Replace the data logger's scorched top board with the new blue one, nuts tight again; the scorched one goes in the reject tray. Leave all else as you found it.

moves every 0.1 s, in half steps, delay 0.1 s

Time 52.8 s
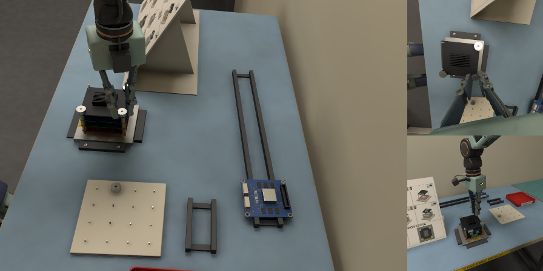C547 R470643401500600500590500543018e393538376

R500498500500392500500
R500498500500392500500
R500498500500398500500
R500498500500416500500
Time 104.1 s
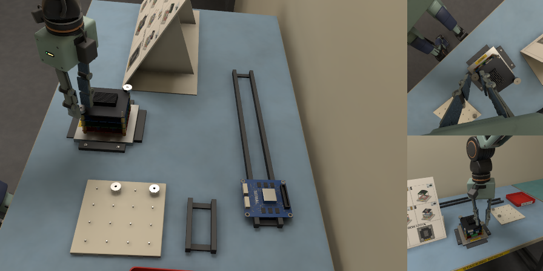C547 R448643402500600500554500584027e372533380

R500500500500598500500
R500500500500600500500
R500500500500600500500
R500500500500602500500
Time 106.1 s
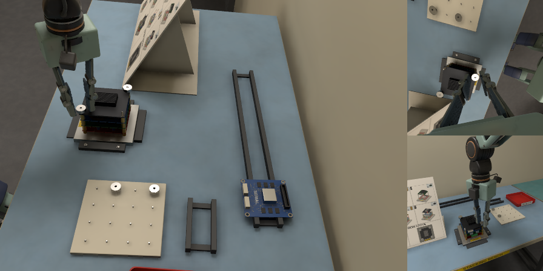C547 R448643402500600500410500457025e372534381

R500500500500424500500
R500498500500406500500
R500498500500400500500
R500498500500400500500
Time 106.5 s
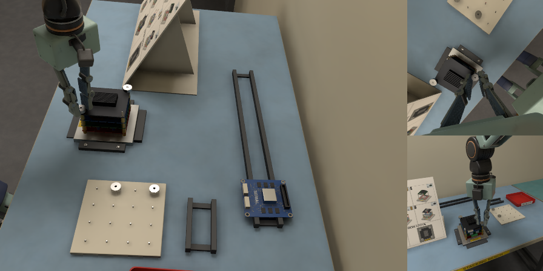C547 R448643402500600500441500419018e372533381

R500496500500400500500
R500496500500398500500
R500494500500400500500
R500494500500398500500
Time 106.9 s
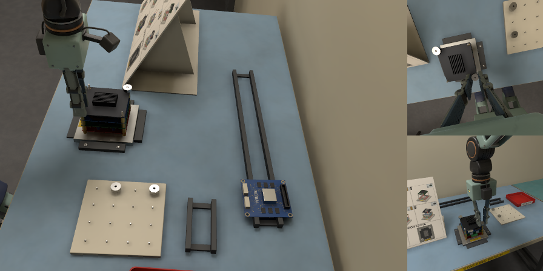C547 R448643402500600500513500401018e372533381

R500494500500398500500
R500496500500398500500
R500496500500398500500
R500496500500400500500
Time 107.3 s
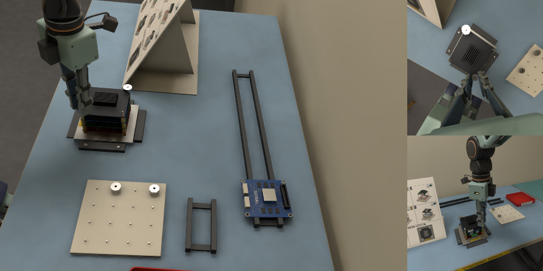C547 R448642402500600500579500438018e372533381

R500496500500400500500
R500496500500398500500
R500496500498398499500
R500496500498400499500
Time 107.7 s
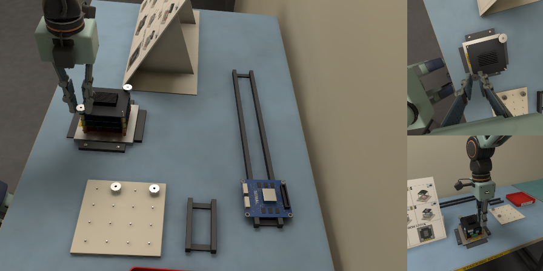C547 R448642402500600501599500510018e372533380

R497496500500402500500
R498500499500400500500
R500500500500398500500
R500500500500400500500
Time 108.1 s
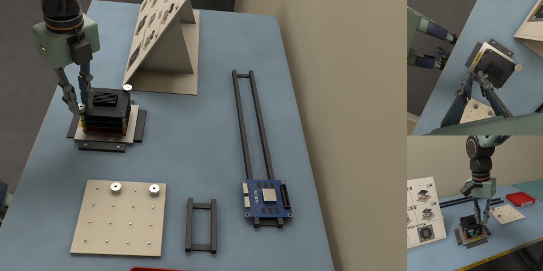C547 R448642402500600500565500576018e372533380

R500500500499414502500
R500500500500434500500
R500500500500462500500
hold
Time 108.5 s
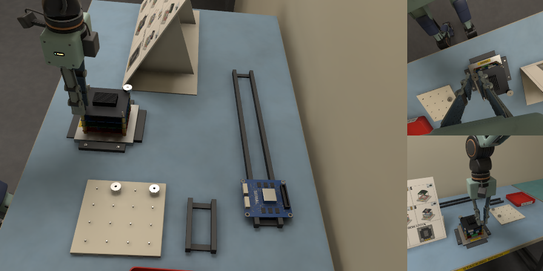C547 R448642402500600500505500600018e372533380

hold
R500486500
R500472497500504500500
R503468487500524500500
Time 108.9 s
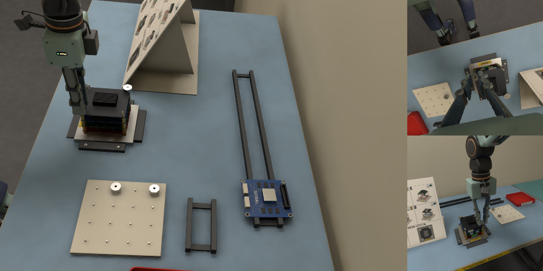C547 R448640402500600500500500600018e371533380

R508472473500550500500
R512484459500574500500
R514494450500590500500
R514500445500598500500
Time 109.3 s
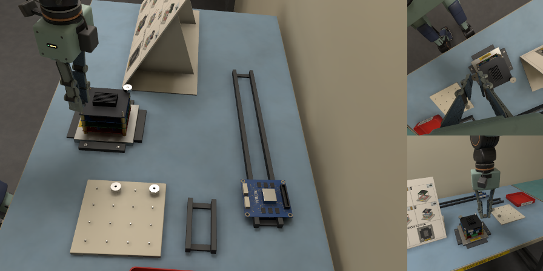C547 R450635396500600500534500594018e369533380

R514500445500600500500
R516500444500600500500
R514500445500600500500
R514502445497600500500
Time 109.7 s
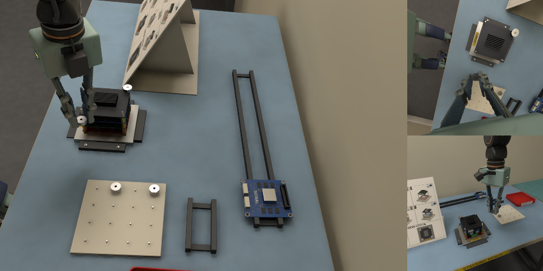C547 R453635384500600501590500544018e371533378

R514500445497602500500
R514500445500600500500
R514500445500600500500
R515502448498600499500
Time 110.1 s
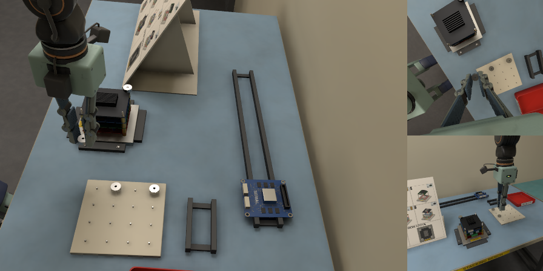C547 R456635372500600500595500469018e374534377

R514504450498600499500
R512512456500600500500
R509524462500594500500
R507548468498560499500
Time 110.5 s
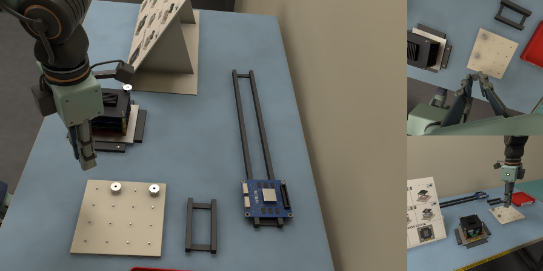C547 R459636361500600501547501412018e378534375

R507568475498522499500e539510502
R505560484
R502538497500500500500
R498518499
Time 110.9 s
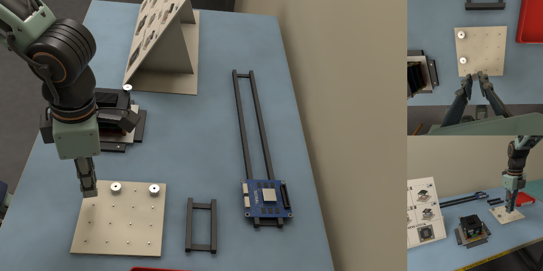C547 R460648355500600500522500402018e386536375

R500508500
R500502500
hold
hold
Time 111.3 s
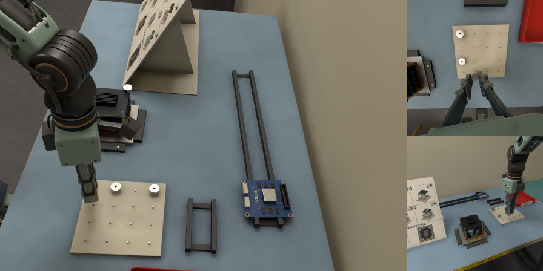C547 R460651355500600500521500402018e387537375

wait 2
R500518500
R501536498
R501536498
R500526500
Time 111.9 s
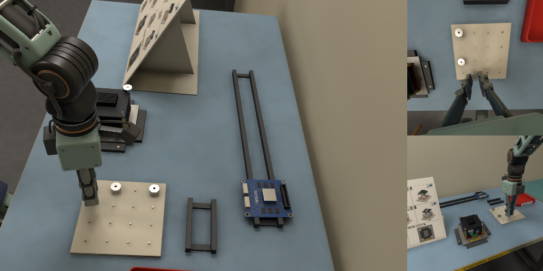C547 R460655355500600500522500402018e389537375

R499518502
R499512502
R500506500
hold
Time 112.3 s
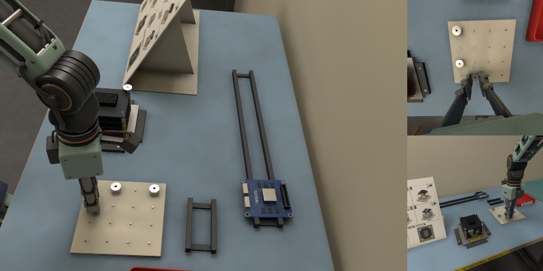C547 R460659355500600500522500402018e392538375

hold
R500502500500500500510
hold
hold
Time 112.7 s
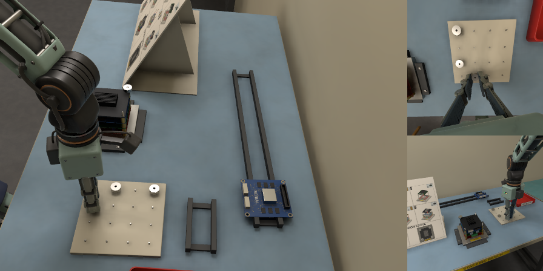C547 R460659355500600500522500402021e392538375

hold
R500494500
R500482500
R500462500
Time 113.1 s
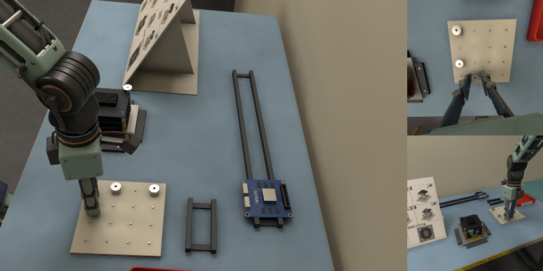C547 R460659355500600500522500402028e392538375

R502438501
R503424510500504500500
R504420524500510500500
R505432536500530500500
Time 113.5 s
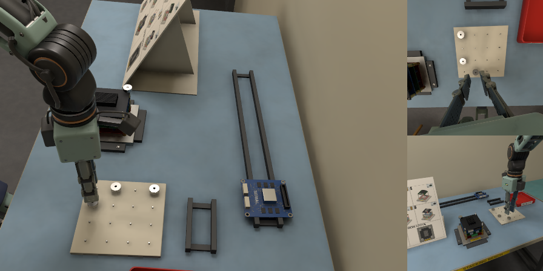C547 R461647356500600500520500402028e385536375

R506456545500564500500
R510478553500586500500
R509490563502592501500
R509496567502594501500
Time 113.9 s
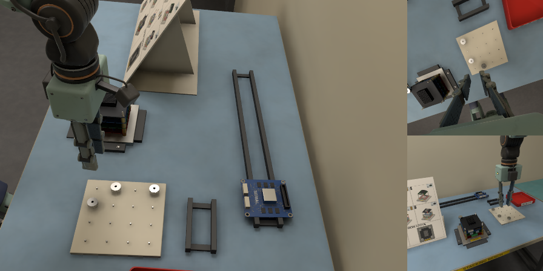C547 R462636366501600500478500403028e380535377

R510500571500594500500
R511500574500594500500
R509500573500594500500
R510502571501594498500
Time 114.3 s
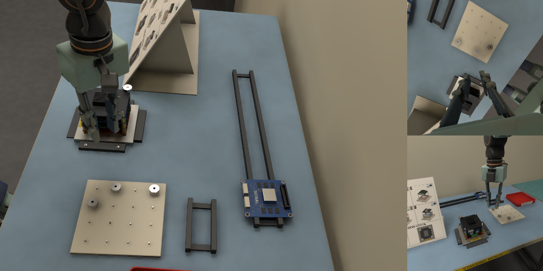C547 R464635379500600499425500434028e382535381

R510502571501594498500
R509500573501594498500
R509500573501594498500
R510500571501594498500
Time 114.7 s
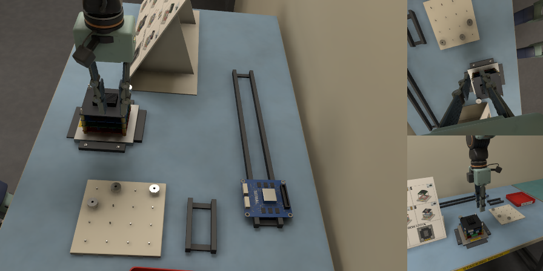C547 R467635397500600499400500509028e385536385

R512500573503594500500
R510500571503592500500
R510500566500586500500
R506502551500568500500
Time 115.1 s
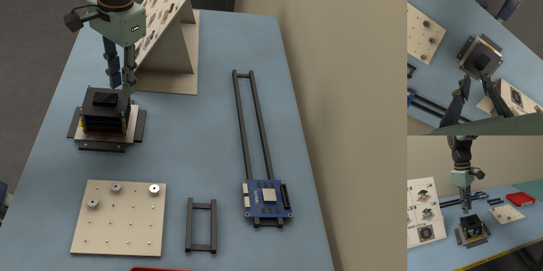C547 R469635413500600500430500571028e389538391

R505510529501540498500e504506524
R501510511501518498500e499502517
R499508504
R500504500
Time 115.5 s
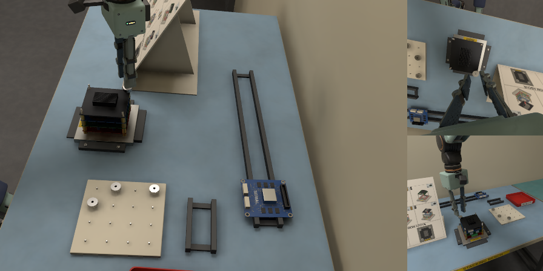C547 R470637421500600500459500591028e390540396

R500502500
hold
hold
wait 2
R500512500500496500500
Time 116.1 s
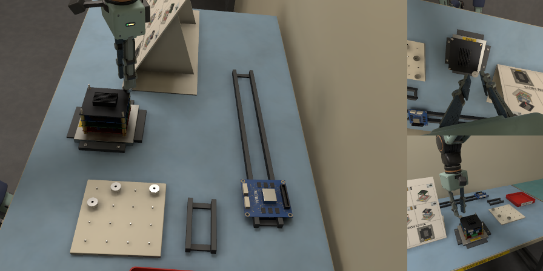C547 R470637421500600500459500591028e390540396

R500524500500494500500
R502528501500496500500
R500522500500498500500
R500512500
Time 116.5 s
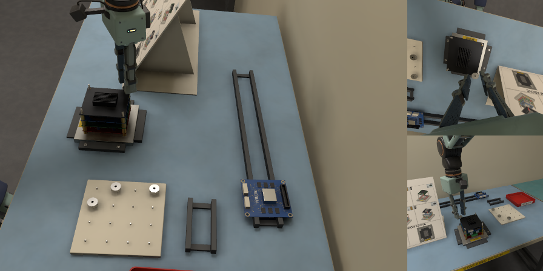C547 R470642421500600500456500590028e392540397

hold
hold
R500500500500500500481
hold
hold
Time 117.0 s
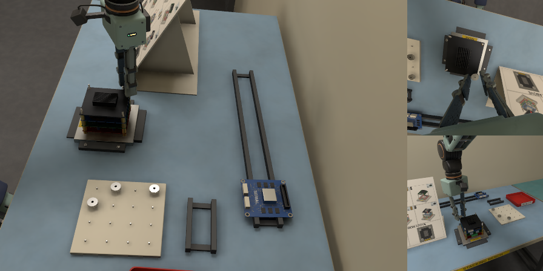C547 R470643421500600500456500590028e392540397

hold
hold
hold
hold
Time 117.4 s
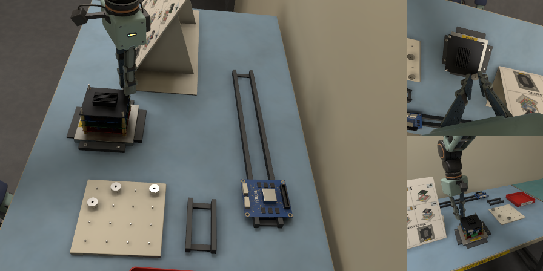C547 R470643421500600500456500590017e392540397

hold
R500500500500472500500
R500500500500440500500
R500500500500418500500
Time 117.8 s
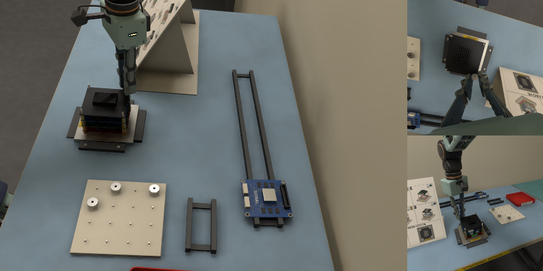C547 R470643421500600500448500586017e392540397

R500500500500404500500
R500500500500398500500
R500500500500396500500
R500500500499396502500
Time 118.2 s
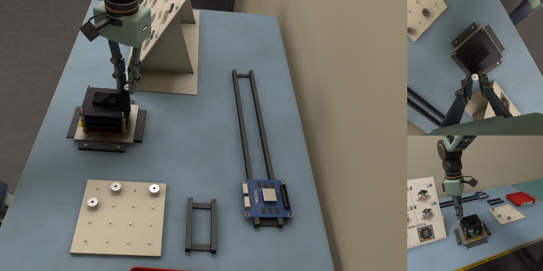C547 R470643421500600500405500533017e393540395

R500500500499396502500
R500500500500398500500
R500500500502398501500
R500500500502396501500
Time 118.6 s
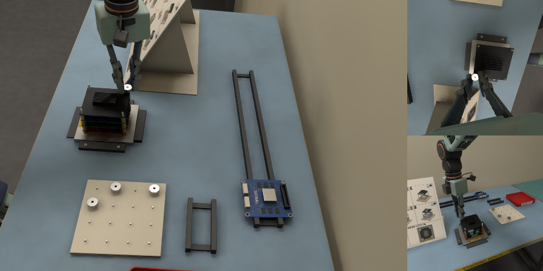C547 R470643421500600500410500456017e394540392

R500500500500396500500
R500500500500396500500
R502500501500396500500
R502500501500396500500
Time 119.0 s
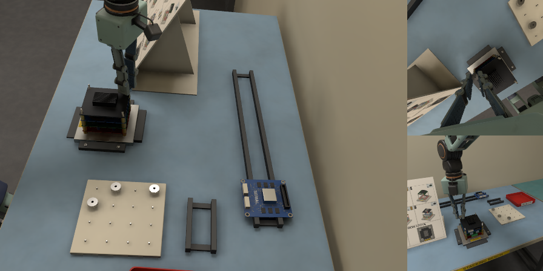C547 R470643421500600500468500405017e395540390

R502500501500396500500
R502500501500398500500
R502500501500398500500
R502500501500396500500
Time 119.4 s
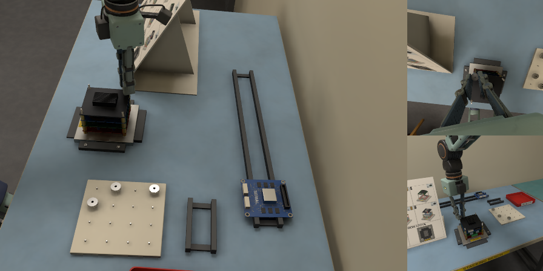C547 R470643421500600500545500411017e396540387

R502500501500394500500
R502500501500394500500
R502500501500396500500
R500500503500398500500
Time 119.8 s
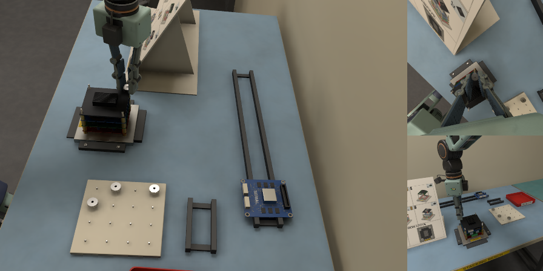C547 R470643421500600500595500470017e397540385

R500500503500396500500
R500500503500398500500
R500500503500396500500
R499500502500398500500
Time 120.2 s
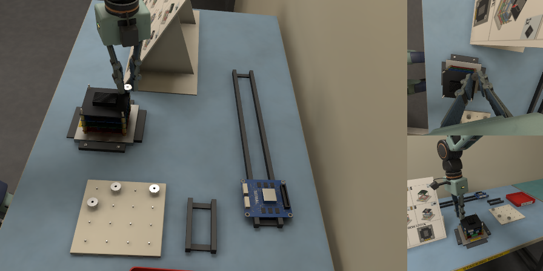C547 R470643421500600500593500537017e399541382

R499500502500396500500
R499500502500396500500
R499500502500400500500
R499500502500412500500
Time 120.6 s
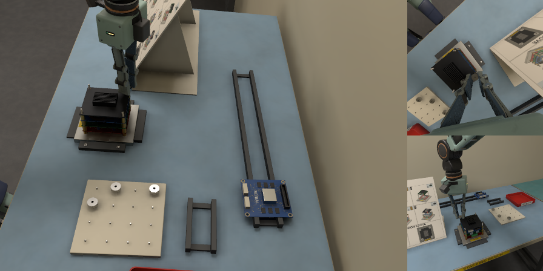C547 R470643421500600500530500595017e400541379

R499500502500430500500
R499500502500460500500
R500500500500486500500
hold
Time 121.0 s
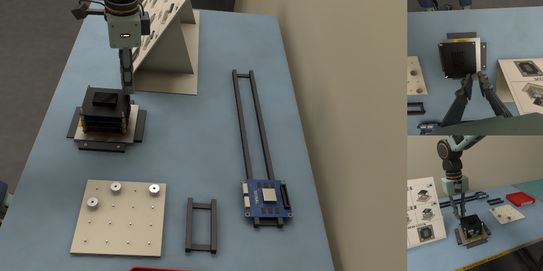C547 R470643421500600500479500598017e401542376

hold
R499500502500530500511
R499500502500564500500
R500500500500586500500
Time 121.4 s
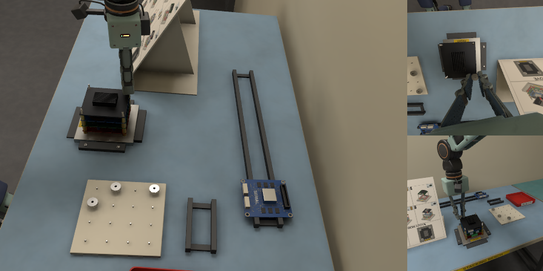C547 R470643421500600500487500599018e401542376

R501500498500600500500
R500500500500608500500
R500500500500610500500
R500500500500610500500
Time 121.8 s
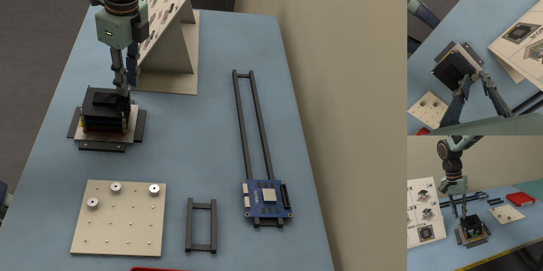C547 R470643421500600500556500583028e399541380

R500500500500610500500
R500498500500610500500
R500498500500608500500
R500500500500610500500
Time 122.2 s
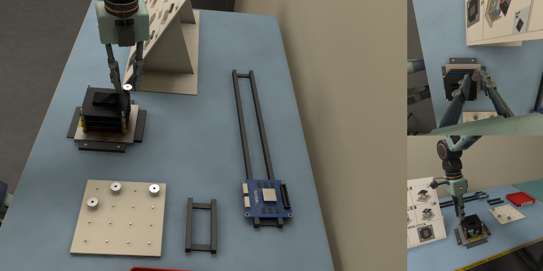C547 R470643421500600500599500514028e398541383

R500502500500610500500
R500500500502610501500
R500500500500608500500
R500500500500608500500
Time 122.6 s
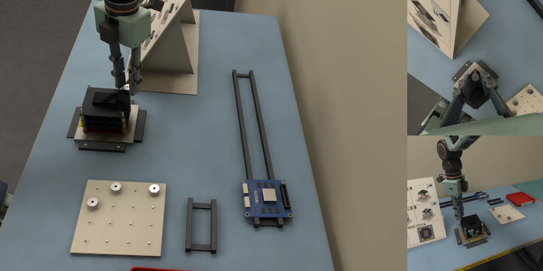C547 R470643421500600500576500435028e396540386

R500500500500610500500
R501500498500610500500
R500500500500608500500
R500500500500608500500
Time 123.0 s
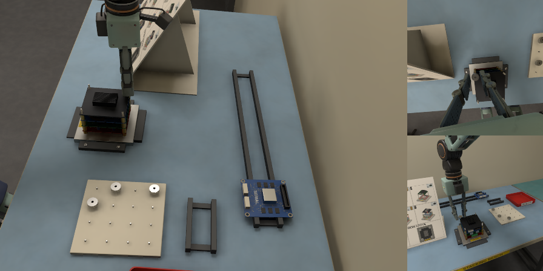C547 R470643421500600500504500400028e396540389

R500500500500610500500
R500500500500608500500
R498500499500610500500
R500500500500610500500
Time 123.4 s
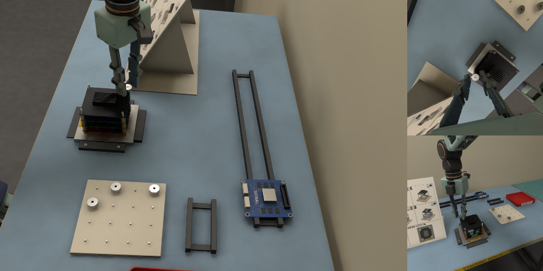C547 R470643421500600500429500430028e395540391

R500500500500610500500
R500500500500606500500
R499500502500610500500
R499500502498610499500
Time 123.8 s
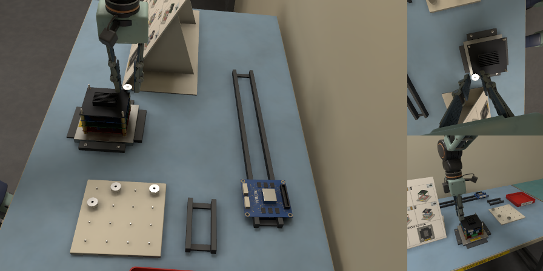C547 R470643421500600500400500505028e394540394

R500500500498604499500
R500500500500592500500
R500500500500570500484
R500500500500512500500
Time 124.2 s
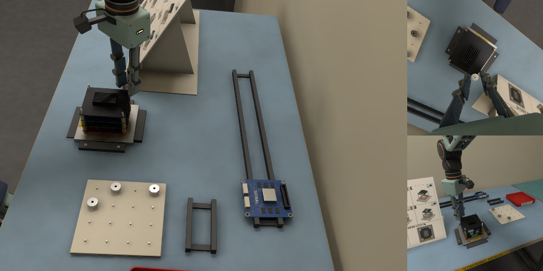C547 R470643421500600500433500574028e392540397

R500502500500454500500
R500502500500416500500
R500500500500398500500
R500500500500392500500
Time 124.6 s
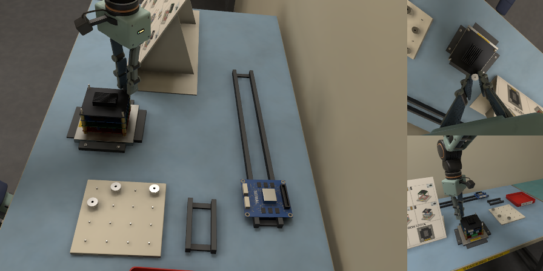C547 R470643421500600500418500557018e393540396

R500500500500392500500
R500500500500390500494
R500500500500390500500
R500500500500392500500
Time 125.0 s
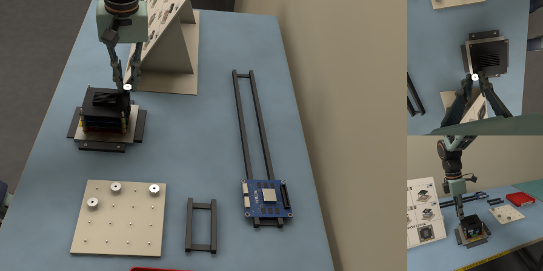C547 R470643421500600500402500478017e393540393

R500500500499392502500
R500500500499390502500
R500500500500392500500
R500500500500390500500
